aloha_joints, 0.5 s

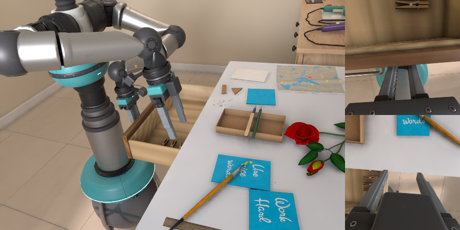R joints 111 51 -114 102 -88 72 -130, 462 -209 227, 21 1 -98, -1 -100 -1, 60. L joints 69 12 -109 127 53 -89 -60, 206 -30 53, 13 0 -99, 0 -100 0, 18. Torso joints 109. Camera 714 -717 642, -38 74 -55, 92 39 -12
[1.209, 0.206, -1.899, 2.221, 0.930, -1.554, -1.040, 0.22, 1.933, 0.886, -1.983, 1.783, -1.533, 1.257, -2.264, 0.75, 0.109]

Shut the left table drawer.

[1.255, 0.223, -1.962, 2.078, 0.620, -1.552, -1.103, 0.22, 1.936, 0.886, -1.982, 1.782, -1.530, 1.260, -2.265, 0.75, 0.107]
